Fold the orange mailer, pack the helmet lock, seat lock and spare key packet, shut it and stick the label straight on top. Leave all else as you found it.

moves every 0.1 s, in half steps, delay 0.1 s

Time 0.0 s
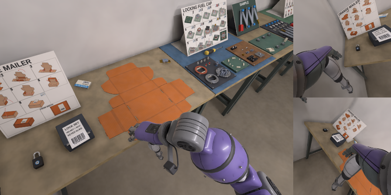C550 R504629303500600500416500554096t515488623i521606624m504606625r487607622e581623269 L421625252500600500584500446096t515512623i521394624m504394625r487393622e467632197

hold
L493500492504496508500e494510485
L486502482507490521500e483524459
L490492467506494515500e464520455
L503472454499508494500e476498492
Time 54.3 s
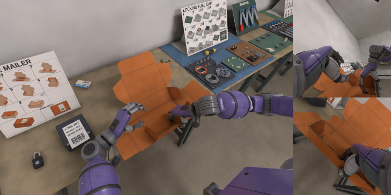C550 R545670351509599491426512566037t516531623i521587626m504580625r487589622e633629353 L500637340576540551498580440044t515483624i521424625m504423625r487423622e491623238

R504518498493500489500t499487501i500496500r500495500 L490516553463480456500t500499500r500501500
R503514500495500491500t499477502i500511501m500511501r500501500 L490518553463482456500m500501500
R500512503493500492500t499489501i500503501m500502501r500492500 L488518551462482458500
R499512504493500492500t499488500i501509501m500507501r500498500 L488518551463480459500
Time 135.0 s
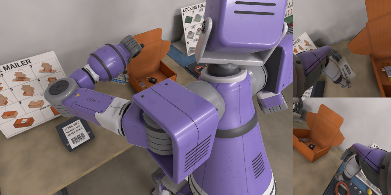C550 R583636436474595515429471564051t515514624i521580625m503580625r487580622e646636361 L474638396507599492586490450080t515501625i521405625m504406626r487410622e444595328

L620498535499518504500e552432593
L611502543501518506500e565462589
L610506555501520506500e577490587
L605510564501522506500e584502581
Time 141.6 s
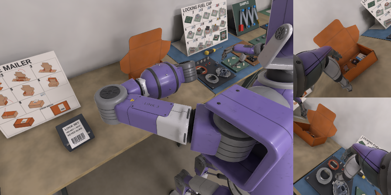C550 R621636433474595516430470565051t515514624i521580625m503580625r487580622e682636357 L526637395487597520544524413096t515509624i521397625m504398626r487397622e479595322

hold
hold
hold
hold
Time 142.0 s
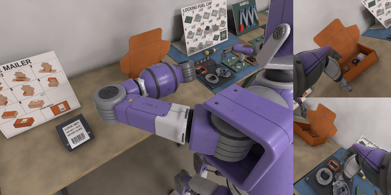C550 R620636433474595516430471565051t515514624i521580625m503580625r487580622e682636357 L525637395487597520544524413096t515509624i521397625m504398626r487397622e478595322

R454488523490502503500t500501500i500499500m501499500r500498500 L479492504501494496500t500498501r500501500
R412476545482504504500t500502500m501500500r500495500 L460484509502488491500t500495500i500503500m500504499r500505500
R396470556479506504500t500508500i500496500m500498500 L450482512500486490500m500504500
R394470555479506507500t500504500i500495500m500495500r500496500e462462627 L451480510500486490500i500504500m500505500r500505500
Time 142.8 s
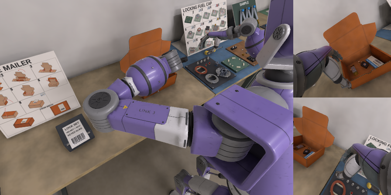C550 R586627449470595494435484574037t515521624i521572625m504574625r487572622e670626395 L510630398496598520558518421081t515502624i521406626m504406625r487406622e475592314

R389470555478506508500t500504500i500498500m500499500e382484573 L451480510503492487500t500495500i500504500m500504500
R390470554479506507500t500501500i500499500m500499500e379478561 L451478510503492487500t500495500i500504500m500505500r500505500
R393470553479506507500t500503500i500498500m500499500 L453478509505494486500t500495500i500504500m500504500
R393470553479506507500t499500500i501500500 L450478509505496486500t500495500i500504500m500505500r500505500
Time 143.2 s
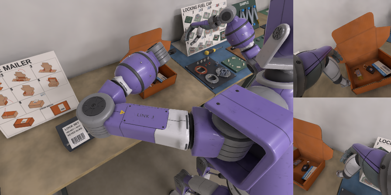C550 R563621460465591479438494579032t515524624i521570625m504571625r487571622e646621411 L500625401504597522565514425070t515496624i521411626m504412625r487411622e473589308

R403474546482506507500 L451482510505498486500t500495500i500504500m500504500
R419478539486506505500t500499500i500501500 L453480512505498486500t500495500i500504500m500505500r500505500
R453488522 L453484512504500485500t500496500i500504500
R482496507499502502500 L453482514504502485500t500496500i500504500m500505500r500505500
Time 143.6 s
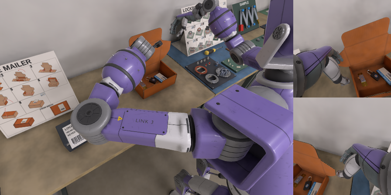C550 R544616469461587469441503581031t515524624i521570625m504571625r487571622e624612418 L490621403514596525567510427059t515491624i521416626m504417625r487417622e472588302

L453484514504502485500t500496500i500505500
L452486516505504486500t500496500i500505500m500505500r500505500e498488493
L449488516504506485500t500496500i500505500e500494497
L451488518504506485500t500496500i500505500m500505500r500505500e501498506
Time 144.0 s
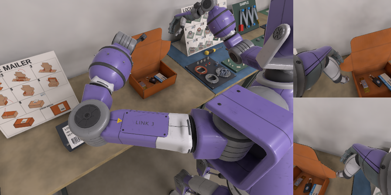C550 R543615470461587469442503581032t515524624i521570625m504571625r487571622e622611419 L478618407527592527565504424047t515485624i521422626m504423625r487423622e472586300

L451490520505508486500t500496500i500505500r500504500
L450492522505508486500t500496500i500506500m500505500r500505500
L451494520503510487500t500496500
L457498520503510487500t500496500
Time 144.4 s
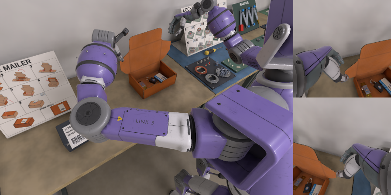C550 R543615470461587469442502581032t515524624i521570625m504571625r487571622e622611418 L470616411537589528561500421038t515481624i521428626m504428625r487428622e472586303

L472498514t500499500i500502500r500501500
Lt500494499i500504499m500503499
Lt500499500i500501500m500501500
Lt500499500i500498500
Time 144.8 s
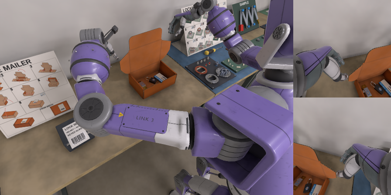C550 R543615470461587469442502581032t515524624i521570625m504571625r487571622e622611418 L465615413542587528558498419030t515477624i521432625m504431625r487429622e473587307

R497502498t500501500i500499500m500498500r500498500 L503504502500500500500t500499500i500499500m500500501r500502500
R484520485t500504500i500498500m500499500 L517520511t500497500i500503500m500501500
R471538472t500501500m500499500r500497500 L534538519500502500500t500498500i500502500m500502500r500502500
R464546465500502500500t500501500 L544550522t500498500r500502500
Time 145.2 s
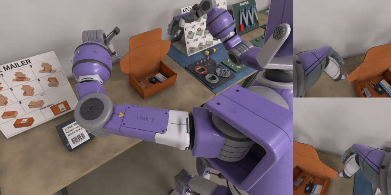C550 R541618467461587469442502581028t515526624i521569625m504569625r487570622e622612418 L467618414542587528558498419028t516475624i521432625m504431625r487431622e473588307

R463544466t500506499i500496499m500498500r500496500 L542548520500502500500t500493499i500503499m500503499r500505500
R472534474t500504500i500496500m500496500 L530532513t499496500i500503500m500504500r500504500
R484518485m500496500 L514514508t500498500i500502500m500501500
R495508494t500502500i500499500m500499500 Lt500493498i500505499m500503499
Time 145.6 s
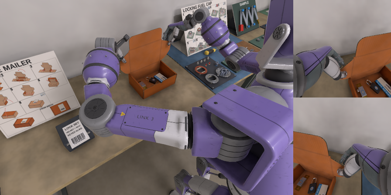C550 R534626461460587470443502582021t515530624i521565625m504566625r487565622e620619414 L475626418542587527557498418020t515470624i521435625m504435625r488435621e474592310

Rt500499500m500499500 L502502501t500501500i501500500m500501500
R500500500t500503499i500498500 Lt500495499i500503500m500502500
Rt500508498i500495499m500498499r500495500 Lt500503502i500499501r500502500
Rt500503500i500497500m500496500r500494500 Lt500499501i500503500m500504500r500505500
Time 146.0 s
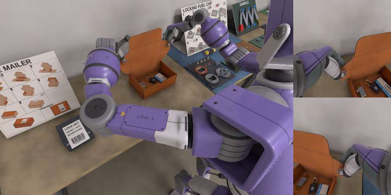C550 R534627461460587470443502582018t515531624i521563625m504565625r487565622e620619414 L475627418542587527557498418015t515467623i521438625m504436625r488435621e474592310

Ri500497500r500494500 Lt500499501i500504500m500504500
Rt500499502i500498501m500497501r500494500 Lt500495500m500504500r500505500
Rt500501501i500497501m500496501r500494500 Li500504500m500504500r500505500
Rt500503500i500496500m500495500r500494499 Lt500495500i500504500m500504500r500505500
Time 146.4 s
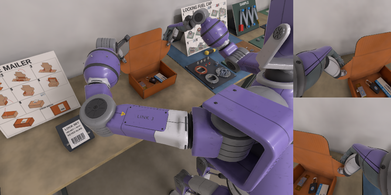C550 R534627461460587470443502582011t515534625i521559626m504560626r487556622e620619414 L475627418542587527557498418008t515464624i521442625m504442625r487442622e474592310

Rt500505500i500494500m500494500r500495499 Lt500496500i500504500m500504500r500505500
Rt500505500i500494500m500494500 Lt500496500i500505500m500504500r500505500
Rt500504500i500494500m500495500 Lt499500500i500502500m500504500
Rt500501499i500498499m500499499r500498500 Lt500498499m500499500r500503500
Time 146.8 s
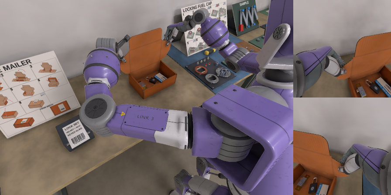C550 R534627461460587470443502582001t515538625i521554626m504554626r487551621e620619414 L475627418542587527557498418001t515462625i521445626m504446625r487448622e474592310

Rt500508497i500495497m500499498r500497500 Lt501491497i500504498m500500499r500502500
Rt501514495i499492496m500497498 Lt502484495i499507497m500502499
R500500500500502500500t502518493i499491495m500496498r501498499 L500500500500498500500t502482493i499510496m500504498
R501500498502510501500i499490496m500497499r501497499 L501500498500488500500t501484494r501503499
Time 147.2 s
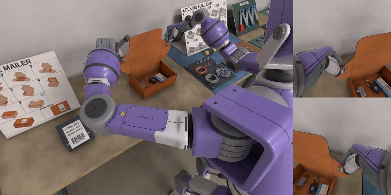C550 R534627461460587470443502582000t515539624i521553626m504552624r487550622e620619414 L475627418542587527557498418000t516460624i521445625m504447625r487450622e474592310

R504500495502520501500 L501500498500478500500i499511496r501504498e496490492
R503500492500530500500t501516494 L501500498500470500500
R503500492498536499500 L502500497499464502500
R503500490500538500500 L505500494499460502500i500510496r500503499
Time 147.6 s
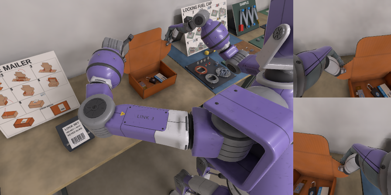C550 R534627460456587477457502590000t516539624i521553626m504552624r487550622e621622413 L475627418537587534571498429000t516460624i520446625m504447624r488450622e473591309

R504500488500538500500 L506500492500460500500
R504500485500538500500 L510500490500460500500
R502500484500538500500i500491496r501495498 L512500491499462502500i499508497r501505498
R503500482500540497500 L516500492500462500500
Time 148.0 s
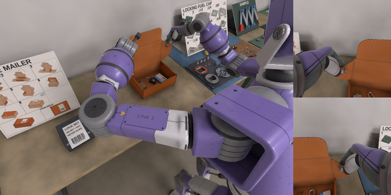C550 R535626458451587491484501599000t515539624i521552625m504552625r487552623e620626410 L477626417525587543588498452000t515460624i521447625m504447624r487449623e474592309

R500500480498540499500i499493497m500496498r501494497 L521500493500462500500
R497500475500538500500 L526500495498460499500e510498536
R492500468500538500500 L534500499498460499500
R483500467498536499500 L539500508500464500500
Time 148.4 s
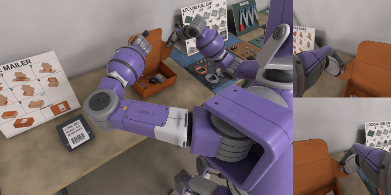C550 R535626454451587505512501599000t515539624i520552625m504552624r487551622e615628407 L480626415512587547598498479000t515460624i520447625m504447624r487449622e475592315

R474500465498532499500t501512496i500493498m501497499r501497499 L543500513500470500500t501488496i500507497m500502499r501504498
R472500471501520498500t500503499i500496499m500499500r500501500 L536500515498484499500t500497499i500504499m500501500r500499500
R476500479500508500500t499498500i500497499m500501500r499504501 L523502513498496499500t499502500i500503499m500499500r499496501
R486502492498496499500t498497500i500497498m499502500r499505501 L508502506500506500500t498503500i500503499m500498500r499495502
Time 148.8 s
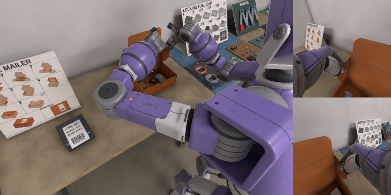C550 R532626449454587516533500595000t517540624i520558627m504551624r488549621e606629404 L487626417502587549600499498000t517460624i520442627m504448624r488451621e479593325

R497502500498488499500t498500500i500494498m500501500r500501501 L497502500500512500500t498500500i500505499m500499500r500498501
R505502506500484500500t498501499i500495498m500501500r500501501 L491502495498516499500t498500500i500503499m500499501r500499500
R510502510500484500500t498498499i500498498m500503500r500503500 L488502493498516499500t498502500i500501499m500497501r500497500
R511500511498482499500t498491500i500506499m500510501r500511500e529496512 L486496492498518499500t499508499i500494498m500491500r500492499
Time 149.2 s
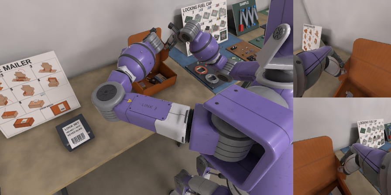C550 R532626449453587513527501596004t516537624i520558626m504553624r487552622e607629404 L486626417505587548600499490003t516463625i520442626m504446625r487448622e478593323

R513492510497480500500t499495500i501502499m500505501r500508500 L486486489501520498500t499503499i501499498m500498500r500493500
R518470509499474502500t500493500i501507499m500507500r500509500 L484468485501526498500t500505500i501495499m500495501r500491500
R525454510500468500500t500498500i501504499m500504500 L483454479500532500500i501496499m500496500
R528444509500466500500t500493500i500508500m500509500r501509500 L483446477500534500500t500508500i501491500m500490500r500490500e482468448
